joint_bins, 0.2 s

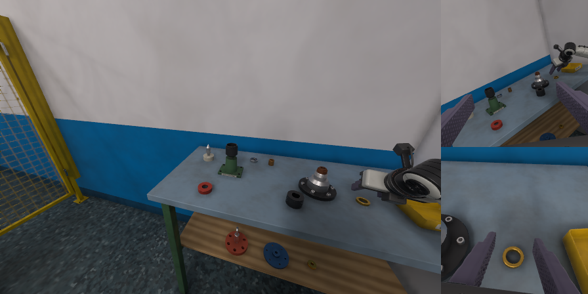R joints -34 59 56 123 38 -86 -133, 377 -645 57, 50 -56 -66, -74 -67 0, 58. L joints 31 43 30 136 -63 79 -10, 325 167 309, 37 -93 -7, -92 -36 -14, 128. Torso joints 213. Camera 157 -30 398, 87 -30 -40, -33 -95 0

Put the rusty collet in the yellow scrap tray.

136 142 143 124 152 119 110 110 128 128 128 128 128 128 128 255 128
